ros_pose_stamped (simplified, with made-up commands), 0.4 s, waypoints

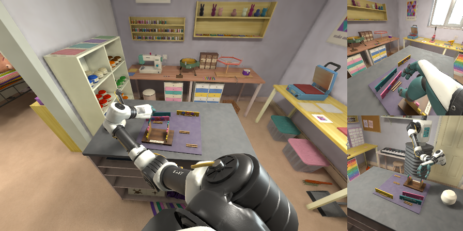R 543 -395 170, 43 -44 -79, -56 -81 15, 31, tips 15 24 124, 24 70 125, 6 70 125, -10 40 66, -21 39 59. Base. Head -49 41. Camera 42 -54 655, 49 -57 -66, -76 -65 1
pose: {position: {x: 0.5428, y: -0.3946, z: 0.1700}, orientation: {x: 0.910, y: -0.259, z: 0.281, w: 0.161}}
gripper: {position: 0.0308}
thumb: {thumb_x: 0.0154, thumb_y: 0.0240, thumb_z: 0.1239}
index: {index_x: 0.0242, index_y: 0.0696, index_z: 0.1253}
middle: {middle_x: 0.0061, middle_y: 0.0699, middle_z: 0.1251}
ring: {ring_x: -0.0101, ring_y: 0.0399, ring_z: 0.0662}
little: {little_x: -0.0215, little_y: 0.0390, little_z: 0.0593}
base: {forward: 0.0000, left: 0.0000, turn_left: 0.000}
head: {pan: -0.858, tilt: 0.718}

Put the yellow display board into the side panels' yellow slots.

pose: {position: {x: 0.5082, y: -0.5177, z: 0.1337}, orientation: {x: 0.971, y: -0.043, z: 0.203, w: 0.116}}
gripper: {position: 0.0309}
thumb: {thumb_x: 0.0154, thumb_y: 0.0241, thumb_z: 0.1239}
index: {index_x: 0.0241, index_y: 0.0702, index_z: 0.1253}
middle: {middle_x: 0.0054, middle_y: 0.0700, middle_z: 0.1250}
little: {little_x: -0.0207, little_y: 0.0391, little_z: 0.0589}
head: {pan: -0.857, tilt: 0.719}
